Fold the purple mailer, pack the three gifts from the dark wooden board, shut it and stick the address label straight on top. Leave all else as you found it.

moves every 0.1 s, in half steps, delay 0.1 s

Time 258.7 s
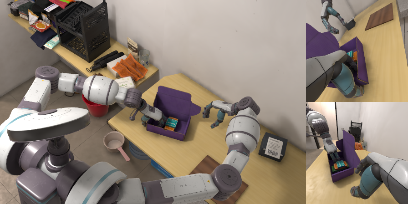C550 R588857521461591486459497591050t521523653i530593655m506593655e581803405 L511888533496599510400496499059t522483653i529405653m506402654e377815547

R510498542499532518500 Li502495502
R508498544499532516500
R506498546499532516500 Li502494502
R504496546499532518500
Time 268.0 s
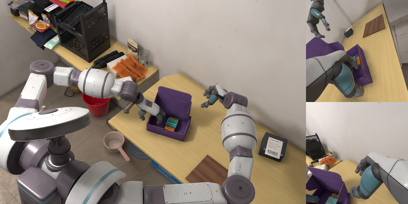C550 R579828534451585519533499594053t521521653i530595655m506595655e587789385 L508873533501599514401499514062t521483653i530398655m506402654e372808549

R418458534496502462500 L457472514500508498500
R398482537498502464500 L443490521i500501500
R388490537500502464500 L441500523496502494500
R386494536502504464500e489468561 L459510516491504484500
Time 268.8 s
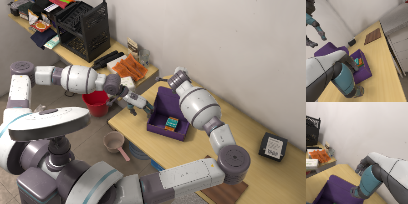C550 R540819548500598520533481593053t521521653i530595655m506595655e583771406 L496869538522597504405521523060t522482653i530402655m506402654e349806545

L501520512484508467500
R502504498 L502522508484508467500
L504524506484506469500
L504522506484508469500e486590457
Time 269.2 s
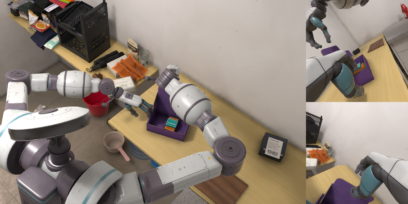C550 R534819550507598520532479592053t521521653i530595655m506595655e580769413 L497872539544589492414545525060t522482653i530402655m506402654e342816540

L502524508484508467500e496598450
L502524510484508467500
L502524508484508469500
L502516502491504480500
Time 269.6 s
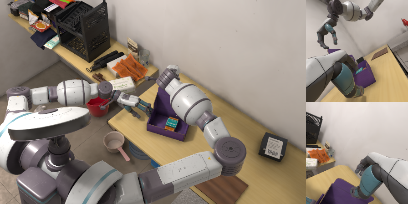C550 R534819550506598520532479592053t521521653i530595655m506595655e580769413 L498876541563575480428566523060t522482653i530402655m506402654e341835530

L502506498496502492500
hold
hold
L500506498500500500500
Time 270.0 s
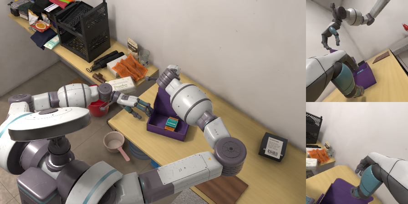C550 R534819549506598520532479592053t521521653i530595655m506595655e580769413 L499876541567571477433571522060t522482653i530402655m506402654e342844525

hold
R498502500
R496502498
hold
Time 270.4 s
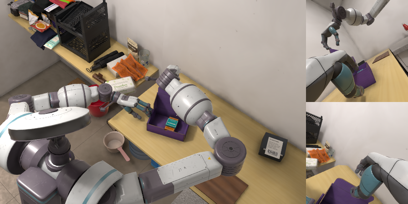C550 R534819550506598520532479592053t521521653i530595655m506595655e580769413 L499877541567571477433571522060t522482653i530402655m506402654e342844525

hold
L500500500
hold
R500508500t500504500i500497500m500497500 L498502500
R500522500t500506500i500495500m500495500 L496504498
R502534500498500498500i500495500m500495500 L494508498
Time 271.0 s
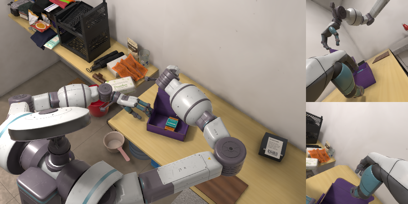C550 R534819549506598520532479592052t521522653i530594655m506594655e580769413 L499877541567571477433571522060t522482653i530402655m506402654e342844525

R502538500t500505500i500495500m500495500 L496512498
R502536500t500504500i500495500m500495500 L500514500
R502540498t500504500i500495500m500495500e502516498 L502514500
R502532498t500504500i500495500m500495500 L500514500
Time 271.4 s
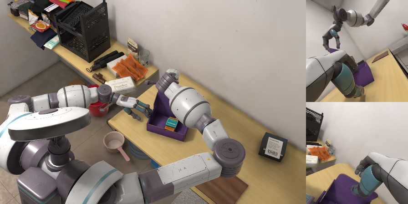C550 R534827549507598519532479592039t522528653i530588655m506588655e580773414 L498879541567571477433571522060t522482653i530402655m506402654e342845524

R502514500t500505500i500495500m500495500 L500516500
Rt500505500i500495500m500495500 L500518500m499502501
R500502502t500505500i500495500m500495500 L502520500
Rt500505500i500495500m500495500 L502522500m499505501
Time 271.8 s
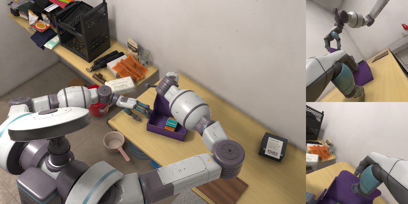C550 R534830549507598519532479592028t522534654i530581655m506581655e581775414 L498880541568570477434572522062t522482653i530401655m506398654e342847523

Rt500505500i500495500m500495500
Rt500505500i500495500m500495500 Lm499508500
Rt500505500i500495500m500495500 Li500503500m499510500
Rt499505500i500495500m500495500 Lm499511500
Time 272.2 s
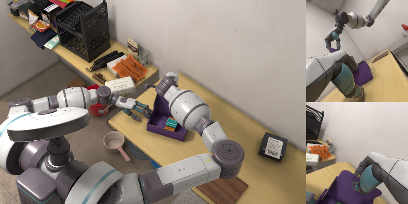C550 R534831549507598519532479592016t522539654i530575655m506575655e580775414 L497881541569569477435573522064t522482653i530400655m506396655e342849522

Rt499505500i500494500m500495500 Li500504500m500512500
Rt500505500i500494500m500495500 Lm500512500
Rt500506500i500494500m500495500 Lm500513499
Rt500506500i500495500m500495500 Li500504500m500514499
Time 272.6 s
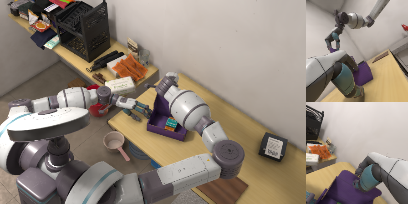C550 R534831549507598519532479592004t521545654i530569655m506569655e580775414 L497881541569568477435573523063t522482653i530401655m506397655e342849522

Rt500506498i500496498m500498499
Rt502521492i499486494m500494496 Lm500515499
R504502500506500498500t504535483i499477488m500489493 Lm500515498
R502502496520500493500t505539480i499474487m501487493 Lm500516498
